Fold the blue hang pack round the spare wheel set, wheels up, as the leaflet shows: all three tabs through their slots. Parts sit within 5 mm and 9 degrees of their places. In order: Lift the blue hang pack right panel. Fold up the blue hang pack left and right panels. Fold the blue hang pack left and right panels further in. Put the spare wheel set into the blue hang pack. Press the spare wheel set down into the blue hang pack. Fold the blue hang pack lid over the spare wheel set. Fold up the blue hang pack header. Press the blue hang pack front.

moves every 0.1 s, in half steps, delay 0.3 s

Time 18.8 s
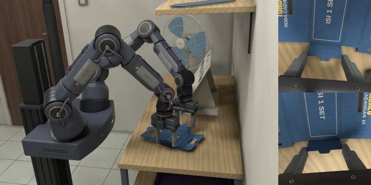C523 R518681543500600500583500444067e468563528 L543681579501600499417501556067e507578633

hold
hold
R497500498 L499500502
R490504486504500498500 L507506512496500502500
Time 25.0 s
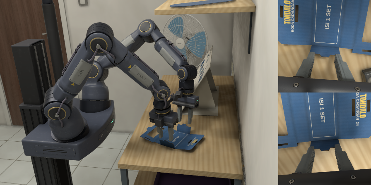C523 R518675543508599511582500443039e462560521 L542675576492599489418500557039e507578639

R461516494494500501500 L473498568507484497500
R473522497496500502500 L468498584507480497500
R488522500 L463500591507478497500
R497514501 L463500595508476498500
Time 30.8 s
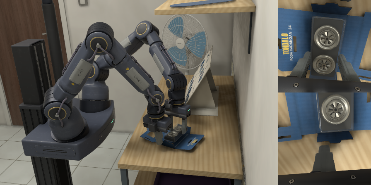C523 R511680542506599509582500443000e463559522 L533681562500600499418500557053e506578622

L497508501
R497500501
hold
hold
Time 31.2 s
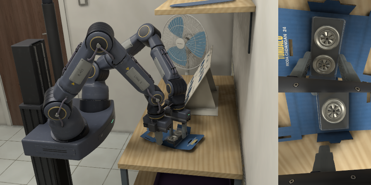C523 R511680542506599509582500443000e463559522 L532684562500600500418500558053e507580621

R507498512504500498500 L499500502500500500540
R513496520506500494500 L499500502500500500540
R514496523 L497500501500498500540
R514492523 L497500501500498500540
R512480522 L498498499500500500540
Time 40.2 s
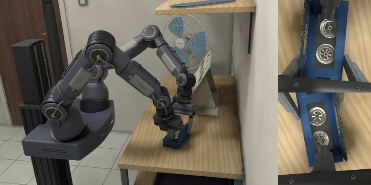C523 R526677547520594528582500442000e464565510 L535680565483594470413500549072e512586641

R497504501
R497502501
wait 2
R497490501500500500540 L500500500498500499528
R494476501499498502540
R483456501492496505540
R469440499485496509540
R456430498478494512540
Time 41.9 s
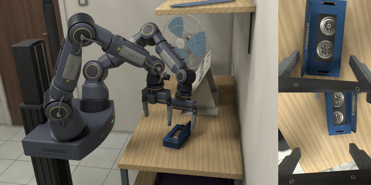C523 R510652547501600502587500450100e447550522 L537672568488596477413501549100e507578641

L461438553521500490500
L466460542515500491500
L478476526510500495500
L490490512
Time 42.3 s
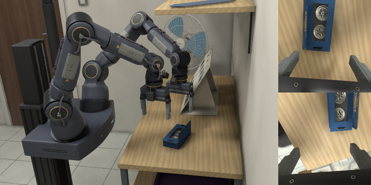C523 R509650547500600500587500451100e447550522 L534655578497600494413501549100e495564643

hold
hold
R497500501
hold
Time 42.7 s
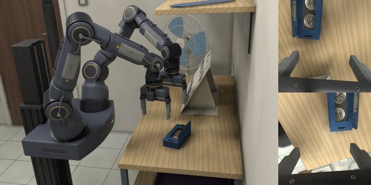C523 R509650547500600500587500451100e447550522 L530650583500600500413500549100e491561644

hold
hold
hold
hold
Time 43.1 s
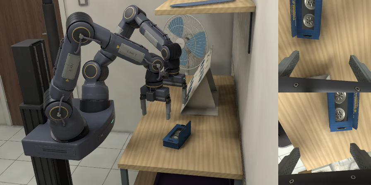C523 R509650547500600500587500451100e447550522 L530650583500600500413500549100e491561644

hold
hold
hold
hold
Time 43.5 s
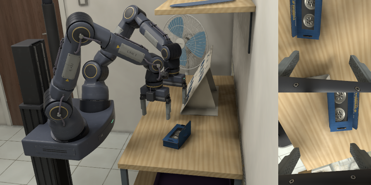C523 R509650547500600500587500451100e447550522 L530650583500600500413500549100e491561644

done
